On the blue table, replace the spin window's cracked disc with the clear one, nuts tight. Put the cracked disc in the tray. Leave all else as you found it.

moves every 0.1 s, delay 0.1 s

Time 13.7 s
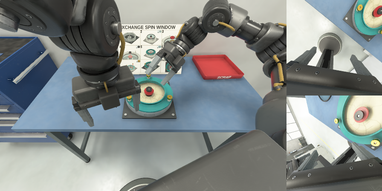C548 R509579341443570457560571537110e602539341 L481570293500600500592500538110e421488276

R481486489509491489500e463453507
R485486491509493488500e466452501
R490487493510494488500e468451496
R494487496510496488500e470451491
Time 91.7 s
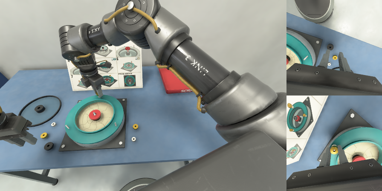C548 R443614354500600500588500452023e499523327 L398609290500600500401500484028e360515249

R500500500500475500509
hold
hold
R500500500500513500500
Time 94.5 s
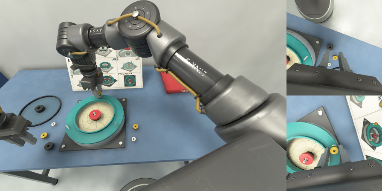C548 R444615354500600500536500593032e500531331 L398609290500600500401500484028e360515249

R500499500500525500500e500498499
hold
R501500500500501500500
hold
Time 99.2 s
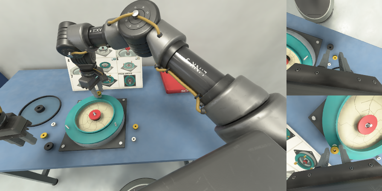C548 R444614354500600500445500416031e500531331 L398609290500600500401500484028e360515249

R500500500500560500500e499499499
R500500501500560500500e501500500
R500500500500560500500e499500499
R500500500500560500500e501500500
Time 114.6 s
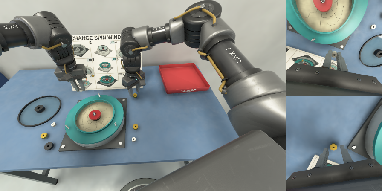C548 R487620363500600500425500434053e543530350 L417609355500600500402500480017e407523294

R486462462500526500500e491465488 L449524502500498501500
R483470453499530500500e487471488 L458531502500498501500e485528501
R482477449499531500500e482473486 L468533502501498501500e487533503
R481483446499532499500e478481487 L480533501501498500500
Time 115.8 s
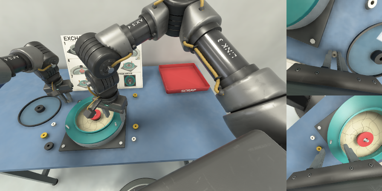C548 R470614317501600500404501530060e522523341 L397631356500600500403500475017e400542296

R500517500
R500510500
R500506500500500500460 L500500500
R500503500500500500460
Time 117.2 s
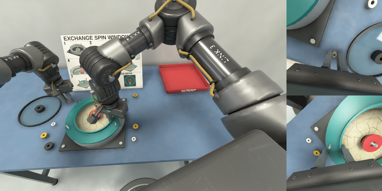C548 R470620317500600500404500529044e521527342 L397631356500600500403500475017e400542296

R500500500
hold
hold
L500496500
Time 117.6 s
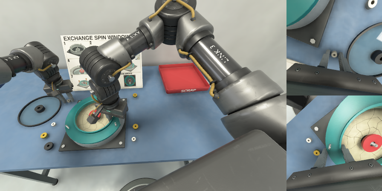C548 R470620317500600500404500529044e520527342 L397632356500600500403500475029e400543296

L500488500
L501476498500499500531
L504466494
L508460486500498500500
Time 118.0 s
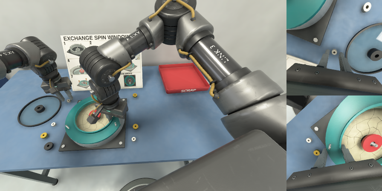C548 R470620317500600500404500529044e520527342 L397623355500600500403500474045e399536294

L515459474500497500500
L521463463500496500500
L525470457500496500500e473467472
L527478453499496500500e478470473
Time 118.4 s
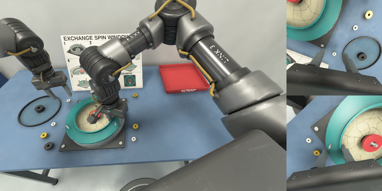C548 R470620317500600500404500529044e521527343 L405609342500600501405500470060e388523284

L529485450499496500500e480477475
L528493451499495499500e482488480
L526500454499495499500
L523509460499496499500
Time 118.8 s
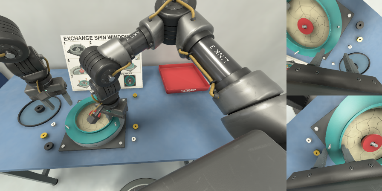C548 R470620317500600500404500529044e521527343 L416605323499600501407500464060e381516276

L517518471499497500500
L511525482
L505527493499499499500
L502525498
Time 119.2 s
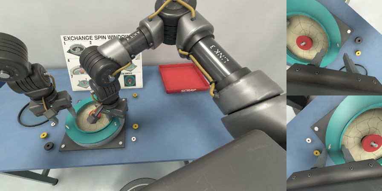C548 R470620317500600500404500529044e520527342 L421613314500600500408500461060e378521276

L500520500
L500513500
L500509500
L500505500
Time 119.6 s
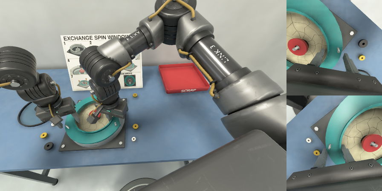C548 R470620317500600500404500529044e520527342 L421620314500600500408500461060e378526278

hold
hold
L500500500500500500460
L500500500500500500460
L500500500500500500460
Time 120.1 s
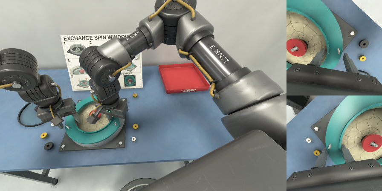C548 R470620317500600500404500529044e520527342 L421620314500600500408500461057e378527278

L500500500500500500460
L500499500500500500490
L500499500500500500490
L500499500500500500490
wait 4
R500496500 L500496499
R500492500 L500492499
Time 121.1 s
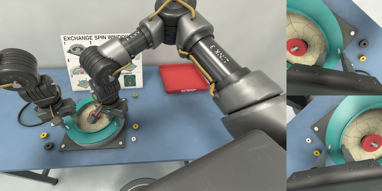C548 R470620317500600500404500529044e521527342 L421620314500600500408500461044e378526278

R501487500 L500487500
R501484500 L500483500
R501483500e503484496 L500482499
R501484499 L500483499
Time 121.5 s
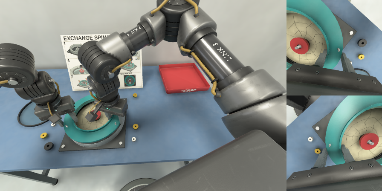C548 R470615317500600499404500529044e522523341 L421615314500600499408500461044e378523277

R500484500 L500483500
R501484500 L500484500
R501487500 L500487500e502488495
R500490500 L500490500e502490496
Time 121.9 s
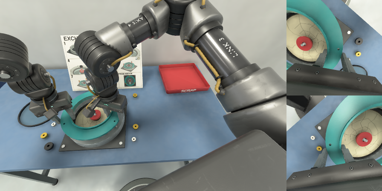C548 R470609317500600500404501529044e523518340 L421609314500600499408500461044e379519275

L500494499
hold
hold
R501499500
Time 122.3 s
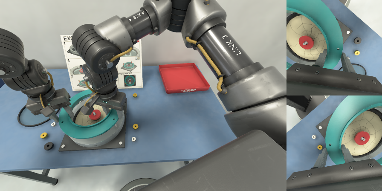C548 R470607317500600499404500529044e523517340 L421608314500600499408500461044e379517275

hold
L500498500501500500515
hold
hold
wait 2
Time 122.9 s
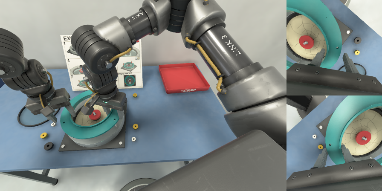C548 R471608317503600499405503530044e522517339 L420607314500600500408500461059e379517274

L501500499
L501493499
L501479499e505480493
L500470499e508470489
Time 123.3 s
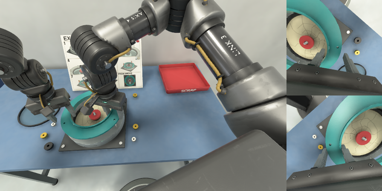C548 R471608317503600499404503529044e522517339 L421605314500600500408500461059e379514273

L501469499
L501478499
L500489500
hold
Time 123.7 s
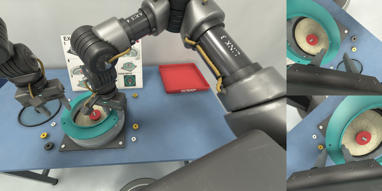C548 R471608317502600499404503529044e522518340 L421595314500600500408500461059e381507270

hold
hold
hold
hold
R503497501501498503500
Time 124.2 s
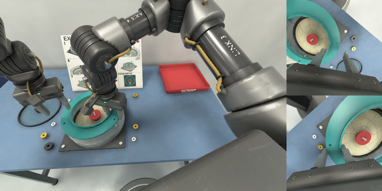C548 R471608317502600499404503529044e522518340 L420595314500600500408500461059e381507270

R507497503501495503500 L499500500
R512496506500491503500 L495503503500498500500
R516495508500488502500 L487506506500496500500
R517493509501483503500 L475512512500492500500
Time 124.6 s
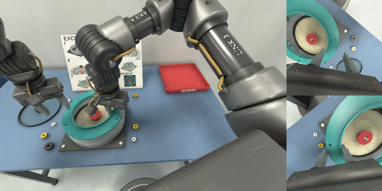C548 R474607319502600499402502520044e527517341 L419596315500600500409500459059e380508270

R517494509501480504500 L465516517500489500495
R517495508500476504500 L458521520500487500500
R518496509500475503500 L455522522500487501500
R517496509500475503500 L454523522500487501500
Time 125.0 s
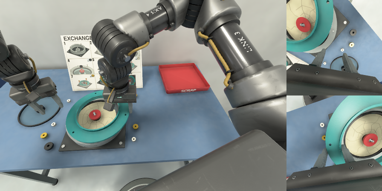C548 R482606322500600499401500489045e536516343 L405603322501600499416500446054e376515271

R518496509500475503500e523495502 L452524523501486501500
R518496509500475502500e522495501 L452524523501486500500
R518496509500474502500e523497502 L452524523501486500500
R518496508499474503500e525499502 L456523521500486501500
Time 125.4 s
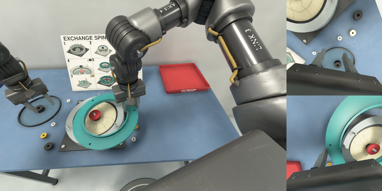C548 R489605326501600499412500453045e544514344 L385612332501600499428500431054e375524275

R518496508498474503500e525500502 L460522520500486501500
R518497508498475503500e524500501 L468519517501486501500
R519497509499475502500 L473515514501487501500
R518496508499475502500 L482511509501490501500
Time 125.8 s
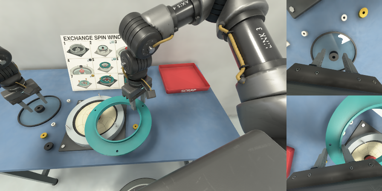C548 R496605330500600499436499423045e553513345 L370621339500600499443500418054e378534281

R518497507498475502500 L489508506501494500500
R518498507498475502500 L495505502
R518498508498475502500
R518497508499475501500
